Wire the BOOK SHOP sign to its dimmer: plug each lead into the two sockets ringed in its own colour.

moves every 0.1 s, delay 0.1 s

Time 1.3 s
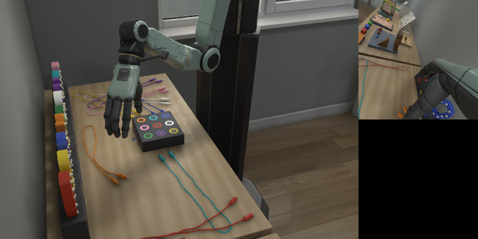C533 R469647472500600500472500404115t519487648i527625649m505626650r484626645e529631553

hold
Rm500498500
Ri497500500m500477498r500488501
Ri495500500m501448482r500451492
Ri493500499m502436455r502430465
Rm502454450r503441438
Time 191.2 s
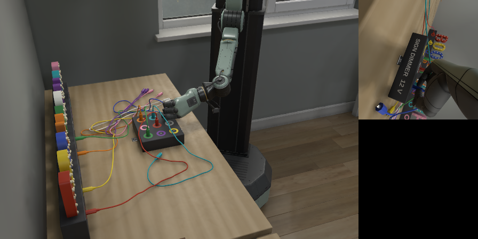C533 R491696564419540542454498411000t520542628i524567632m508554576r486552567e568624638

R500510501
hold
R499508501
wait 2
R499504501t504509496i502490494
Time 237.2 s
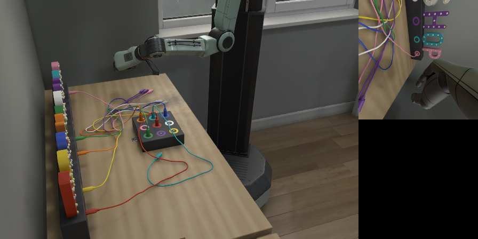C533 R444675630482559579403503475010t520536648i521577650m508552590r486548580e556645640

R515502507493516503500
R515503507493516503500
R515504507493517502500
R515506507493517502500
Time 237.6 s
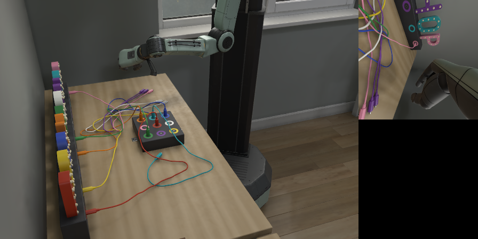C533 R452677633498567574400497500010t520536648i521577650m508552590r486548580e556645639

R515509507493517502500
R513512506493517502500
R509516505493517503500
R505520504493516503500
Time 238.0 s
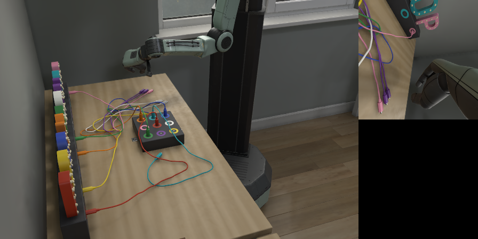C533 R459682635513575564404494526010t520536648i521577650m508552590r486548580e554645639

R503524504493516502500
R501525503493516502500
R500524502494514502500
R500521502495510502500
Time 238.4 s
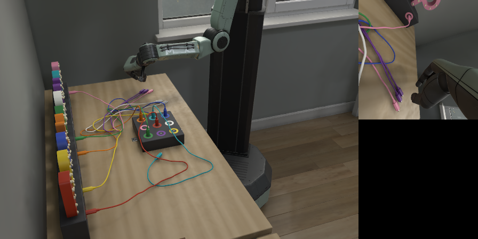C533 R460693636524582552413494550010t520536648i521577650m508552590r486548580e550644637

R500517501
R501513500499501500500
R501507499500500500500
hold
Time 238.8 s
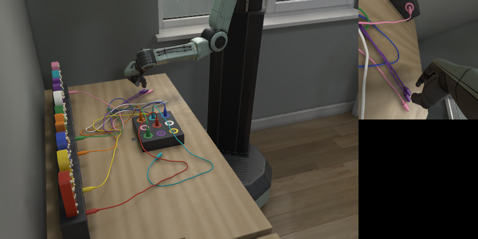C533 R460700636527584547417495556010t520536648i521577650m508552590r486548580e548644636

R500501500
hold
hold
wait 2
R498502501504500497500
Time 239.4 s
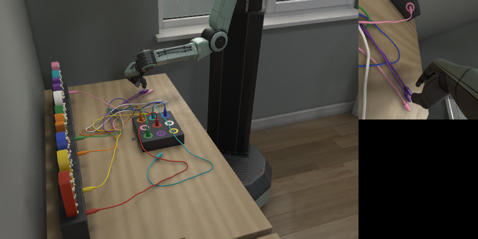C533 R460700636526584547417495555010t520536648i521577650m508552590r486548580e548644636

R496504502508501495500
R494507503511501493500
R493509504513501492500
R494509503513501492500
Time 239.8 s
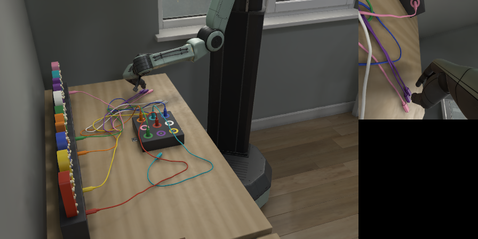C533 R459702638533577555417495556010t520536648i521577650m508552590r486548580e542641633

R495509502512500492500
R497509501509500494500
R499508500505500496500
R498507501503499498500
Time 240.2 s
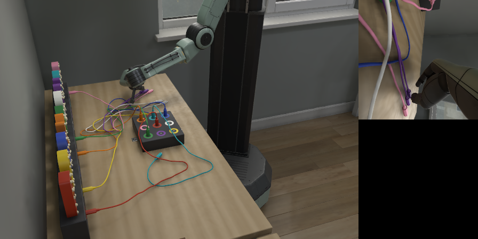C533 R457705639541561568417495556010t520536648i521577650m508552590r486548580e530635625

R495506503501497500500
R494506505499497500500
R494506505499498500500t503499501
R496506504
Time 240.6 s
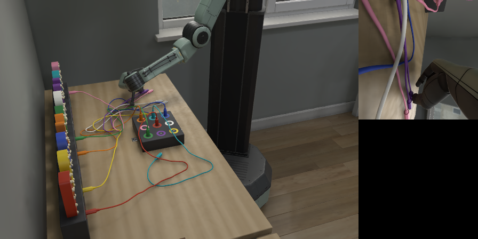C533 R455707640540559570415495553010t516536648i521577650m508552590r486548580e527634624

R499507503t507500501
R502507502t509502501
R504508502t512503501
Rt514503501
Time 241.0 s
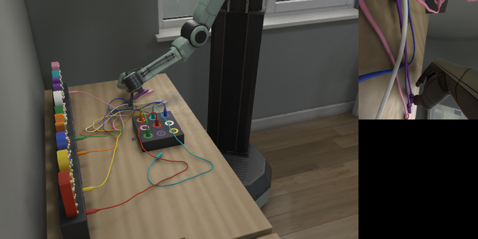C533 R454708640540558570415496552012t512534648i521577650m508552590r486548580e525632623

Rt516503500
Rt517502500
Rt518502500
Rt520503500
R502507503498499503500t521503500
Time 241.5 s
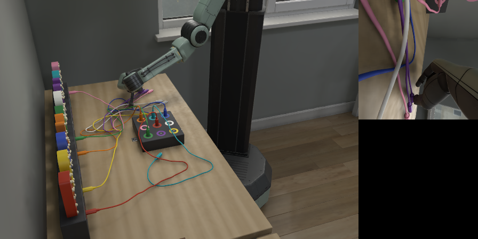C533 R454708640541558570415496552011t512535648i521577650m508552590r486548580e525632623

R503507504494499505500t522503500
R503507504493500505500t523504500
R503507504493500505500t525505500
R502508504t525505500
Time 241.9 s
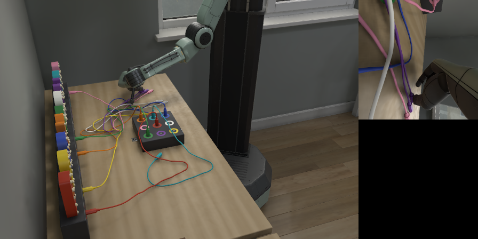C533 R455708640538565566415496553012t514534648i521577650m508552590r486548580e530636626

Rt526506499
R501510503500499502500t526506499
R501510503t526507499
Rt527507498
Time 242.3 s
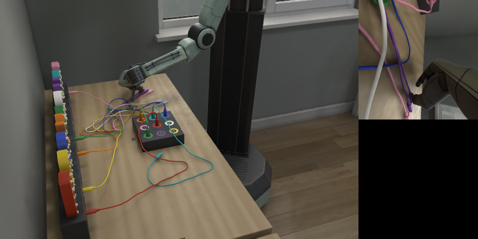C533 R455707640536568564415496552012t515534649i521577650m508552590r486548580e532637628

Rt528507498
Rt528508498
R500508503
R500505503t529509497
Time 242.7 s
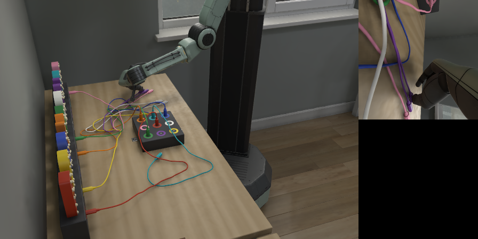C533 R455707640536568564415496552012t517534649i521577650m508552590r486548580e533637628

R500500502t527509497
R500494501
R499493500t521509497
R499495500t515505498
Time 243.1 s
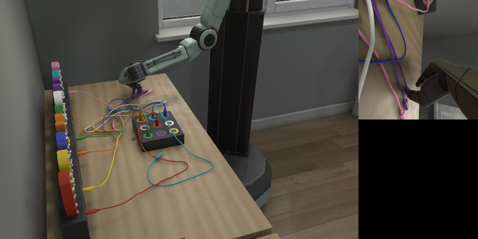C533 R455704641536568564415496552006t534540648i521577650m508552590r486548580e535639630

Rt508501499
R500500500t503499500
Rt500497501
Rt497496501
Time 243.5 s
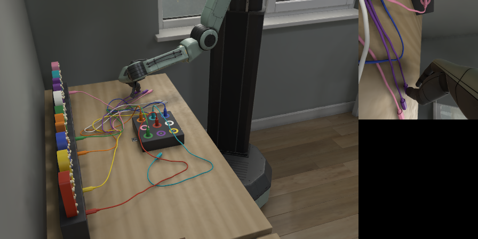C533 R455703641535568564415495552004t540542647i521577650m508552590r486548580e536639630

Rt494495502
Rt493494502
Rt488496501
Rt486499500
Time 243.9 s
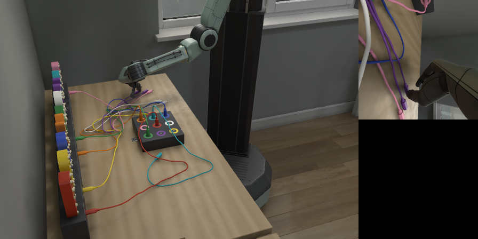C533 R455703641535568564415495552010t533536649i521577650m508552590r486548580e536639630

Rt489500499
R500497500497502502500
R500494501494505504500t498500500
R501492499492507505500t499500500
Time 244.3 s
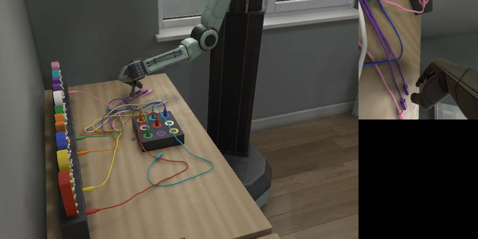C533 R455702641535571561416495554010t521535648i521577650m508552590r486548580e536639630

R502492496491508506500
R502494495492508506500
R502496495493507505500
R502498496495504504500
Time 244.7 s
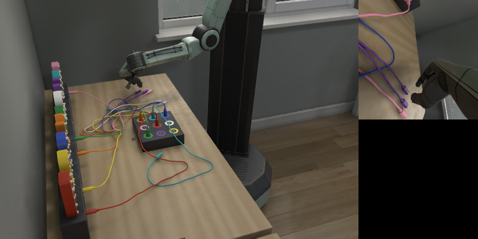C533 R456700639534581548423495564010t520536648i521577650m508552590r486548580e538640632

R501499498497502502500
R501500499498502501500
R500500500
R500500500500500500500
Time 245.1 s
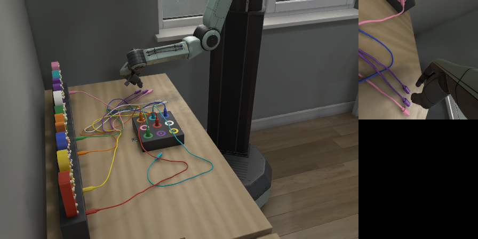C533 R456699638533584543426495567010t520535648i521577650m508552590r486548580e539641633

hold
R500500500
R498503500503499498500
R496507499507499495500
R494511497509498492500
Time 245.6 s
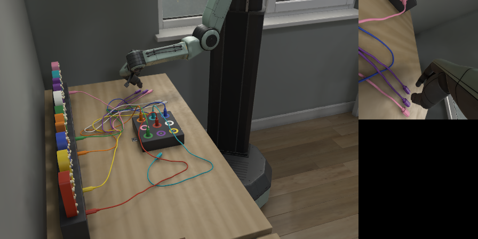C533 R456700638535582546425495566010t520535648i521577650m508552590r486548580e538640632

R494513496510498492500
R496513497510498492500
R498512498509498493500
R499511498508498494500
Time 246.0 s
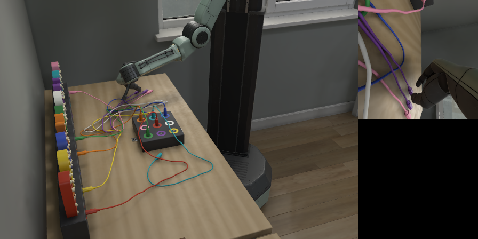C533 R454705637543569558423495563010t520535648i521577650m508552590r486548580e527634625

R499510499507498495500
R499508499505499495500
R500507499503499497500
R501505500
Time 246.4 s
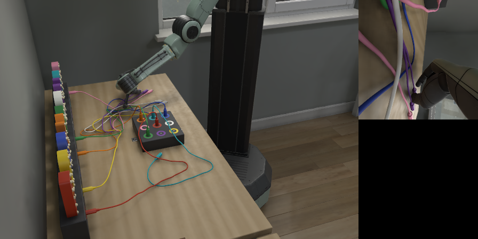C533 R454709637547559566421495561010t520536648i521577650m508552590r486548580e516626618

R501504500
hold
Rt502501500i500499500
Rt503505499i501494499m500500498r500500498
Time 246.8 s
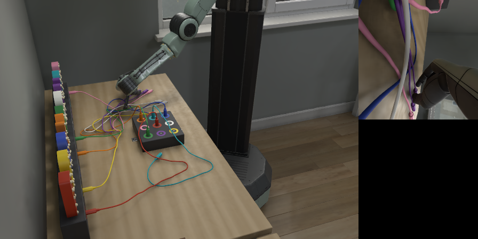C533 R454709637547559566421495561009t517536648i521577650m508552590r486548580e513623616

Rt503510498i501490498m500499496r500500496
Ri502490497
Rt502506499i501492498m500500496r500500496
Rt502502500i501495499m500500496r500500497
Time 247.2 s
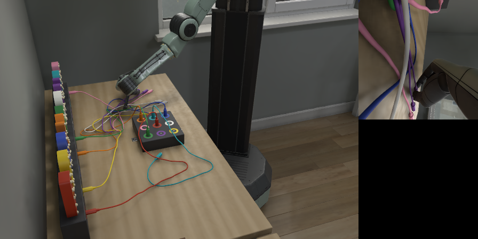C533 R453709637546559566421494561000t519543647i521573649m508551586r486548576e513623616

Rt501498501i500499500m500500496r500500497
Rt502502500i501495499m500500496r500501497
Rt502508498i502490497r500501497
Rt502509497i502489496m500501497r500501497
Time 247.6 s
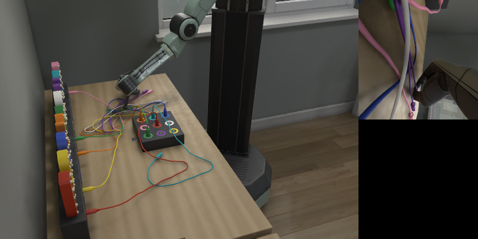C533 R453709637546559566421494561000t519543647i521573649m509552581r486549572e513623616

Rt502510497i502487496m500501497r500501497
Rr500501498
Rm500501498r500502498
R501501501m500501498
R501498501
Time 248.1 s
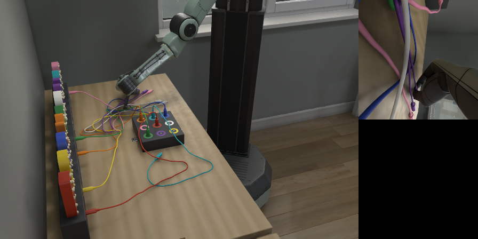C533 R453709637546559566421494561000t519545647i521572649m509553577r486551568e513623616

R501495501
R501492500t501506498i501493498
R501490500t501502500i501497500
R500489500
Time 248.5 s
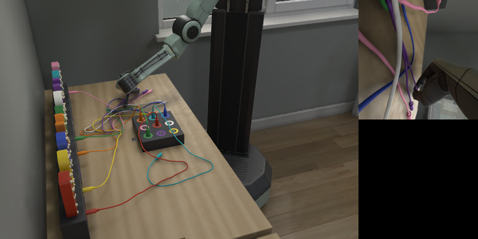C533 R454707637547559566421495561000t519544647i521571649m509554576r486552567e517626618

R500485500i501495499
R500481500500498499500t500505499m500500501r500500501
R501478499500494499500
R502476498501491500500t500507498i500493498
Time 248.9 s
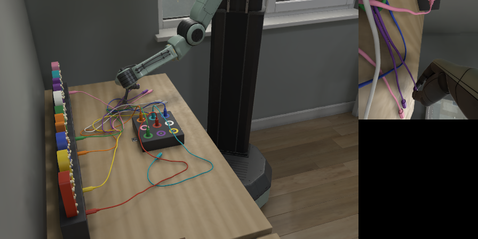C533 R453701637546559566420495560000t519543648i522571650m509554576r486552568e522631621

R502474498501488500500t501506498i501494498
R501472497501486499500t501507498i501493498m500500499r500500499
R500472495501484499500t501509497i501491497
R498473491501482500500t501510497i501489497
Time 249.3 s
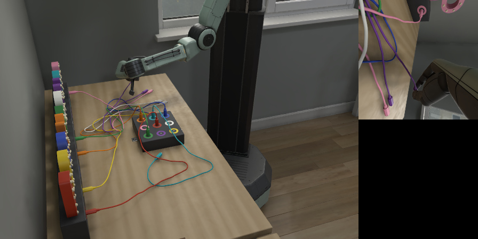C533 R453689636534559573411496545000t519544648i522571650m509554576r486552568e535638627

R496476486501481500500t502512496i502488496
R492481481501481500500t501513496i502487496
R490486479501482499500
R490490478501481499500
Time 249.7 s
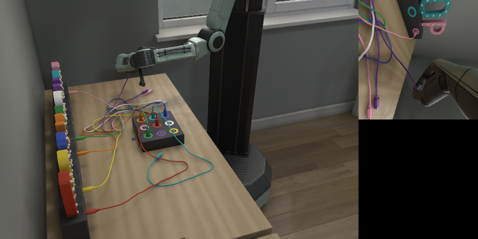C533 R450679631512558580402495518000t519544648i522571650m509554576r486552567e544642630

R490493478500481500500t502513496
R490495479500481500500
R490497480500481500500
R490498480500481500500
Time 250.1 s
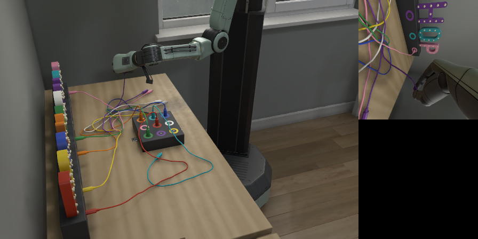C533 R445675621490558581401496490000t519545648i521571650m509554576r486552567e549643632

R490498480500481499500
R490499480500481499500
R490499480499481500500
R490500481499481500500
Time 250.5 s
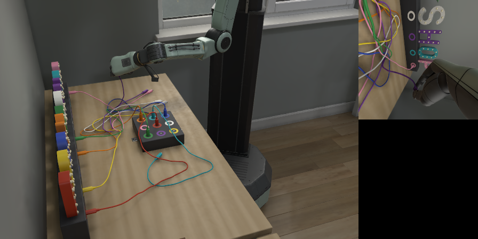C533 R439674612468557575408498462000t519545648i521571650m509554576r486552567e553644635

R490500482500481500500
R489500482500481500500
R489500482499480500500
R489501482499480499500
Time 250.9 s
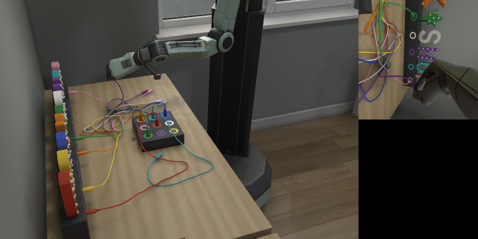C533 R433674603448557563422498437000t519545648i521571650m509554576r486552567e555645638

R489502483500481499500
R488502482500481499500
R488503482500481499500
R488503482499481500500
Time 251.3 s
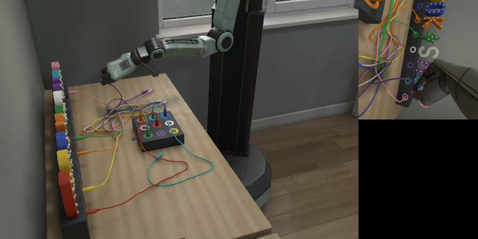C533 R428674594432558546444499417000t519545648i521571650m509554576r486552567e554645639

R488504483499481500500
R488505483500482499500
R488507483500482499500
R488509483499483499500
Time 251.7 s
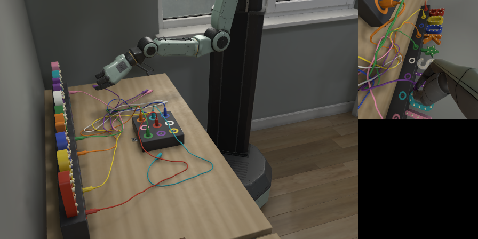C533 R422676585423558525469500405000t519545648i521571650m509554576r486552567e550644638

R488512485499483499500
R490516488500483499500
R493520491500484499500
R495524495500484499500
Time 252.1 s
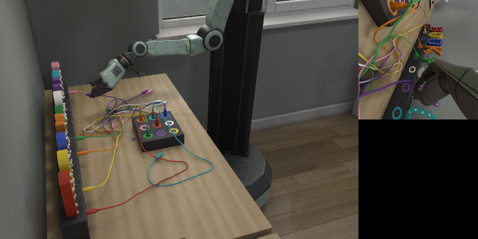C533 R417681578419559505494500400000t519545648i521571650m509554576r486552567e542642637

R494526498500484499500
R490524497500485500500
R486522496500486500500
R482515496500489499500
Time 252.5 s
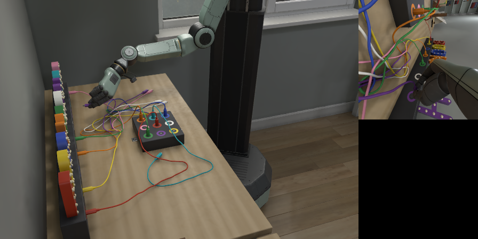C533 R414692575420559486517500401000t519545648i521571650m509554576r486552567e532639637

R481508495500492499500
R484503496
R490501497500498500500
R495500498t503510497i502489496
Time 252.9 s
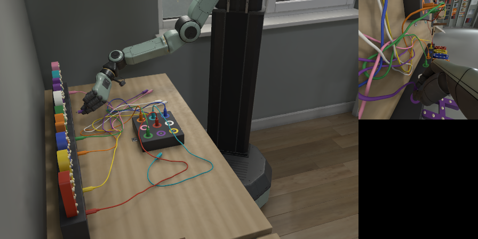C533 R406697573423559477529500404000t519545648i521571650m509554576r486552567e517631635

R498500499t502505499i501493498m500501500
Rt502504499i501495498
hold
Rm500500501r500500501
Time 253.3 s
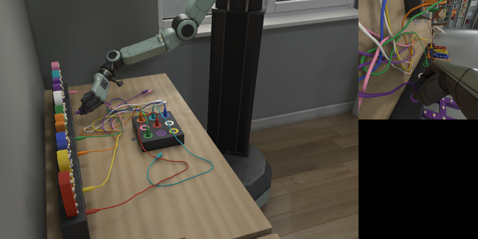C533 R404697572423559476530500405000t519543648i521571650m509554576r486552567e514629634

hold
hold
R498500499500502500500
R496500498500503499500
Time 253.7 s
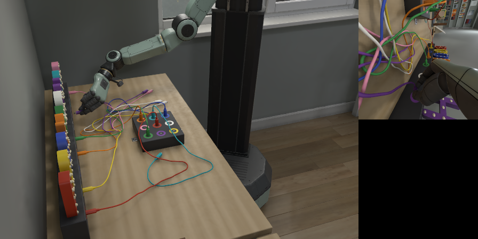C533 R404697572423559476529500404000t519543648i522571649m509554576r486552568e514629634

R497500497
R497500498501502500500
R497500499
R497499499500500500500
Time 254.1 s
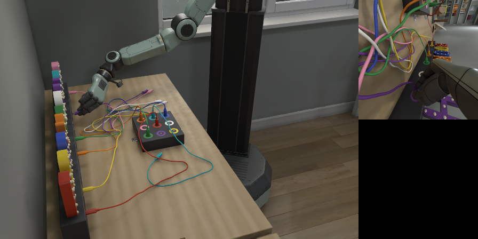C533 R403697571423560479526500403000t519543648i522571649m509554576r486552568e514628633

R497499499
R496499499
R496500499t500506498
R495500499t500508498i501493499
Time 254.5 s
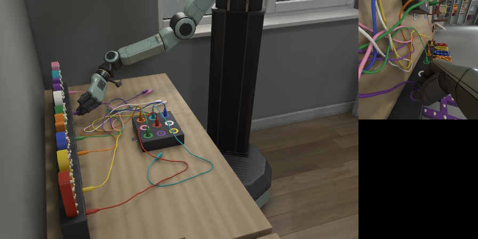C533 R402697571423560479526500404000t521543648i522571649m509554576r486552568e512627633

R495500499t499510497i501492498r500500499
R495499499t499511496i501490497
R494499499t499512496i501488496m500500499
R494499498t499513496i502487496
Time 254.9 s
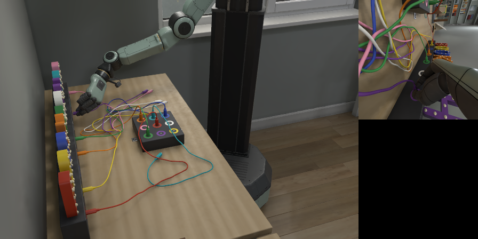C533 R401697571423560479526500404000t521544648i521571650m509554576r486552567e511626632

hold
hold
hold
R494498500t500520492i503480492m500500501
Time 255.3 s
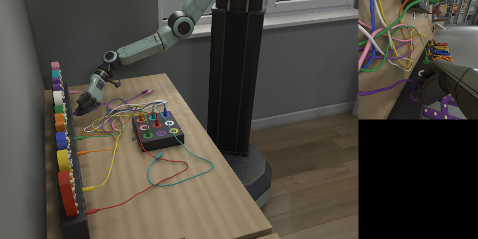C533 R401697571423560479526500404000t521544648i522570650m509554576r486552567e510625632

R493498500t500525489i504475489
R492498500t501526489i505474489
R491498500
R492498500m500500499
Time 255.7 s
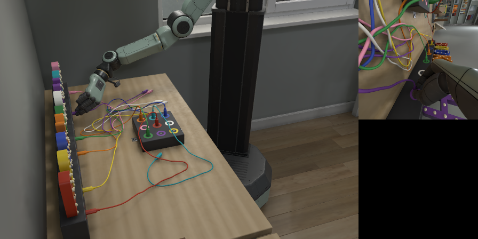C533 R400697571423560479527500404000t520545647i521570649m509554576r486552567e509625632

R493498500
R492498499
hold
R491499498
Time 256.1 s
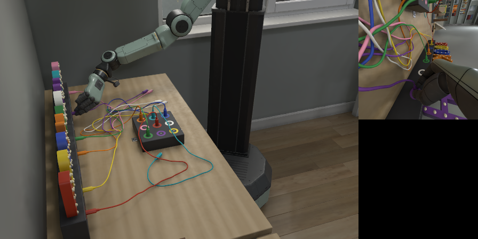C533 R400697571423561479527500404000t520545647i522570649m509554575r486552567e508624632

R490499498
R489499498t503525490
R488499498
hold
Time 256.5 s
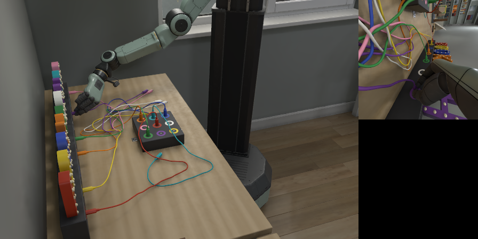C533 R399697571424561478527500404000t521545647i522570649m509554575r486552567e507623632

hold
R489499496t502527488i505472487
R489499495t502529487i505470486
R489500496
R488501498
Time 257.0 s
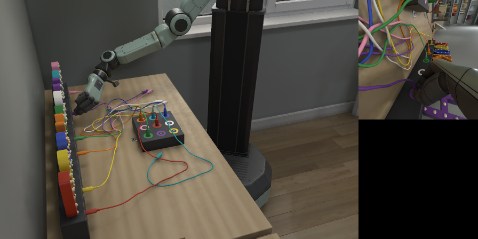C533 R399697570424561479527500404000t521545647i522569649m509554575r486552567e506622631

R487501499
R487500499
R487498498
R487498497
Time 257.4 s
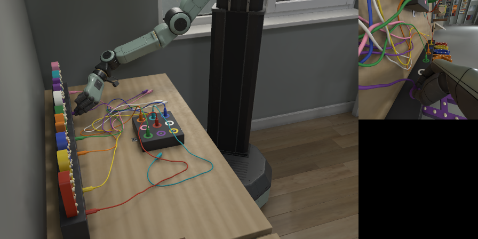C533 R399696571424561478527500404000t522545647i523569649m509554575r486552567e505622631

R487499496
R487500496
hold
R487500497
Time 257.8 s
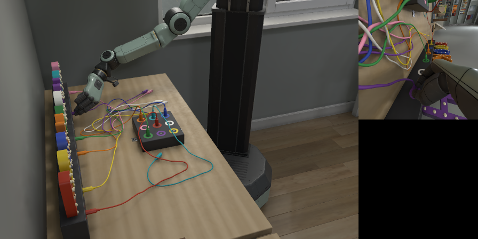C533 R399696570424561479527500404000t522545647i523569649m509554575r486552567e505621631

hold
hold
R493500499t501515495i502484495
R498500501t500499500i500499500
R499500501i500500499
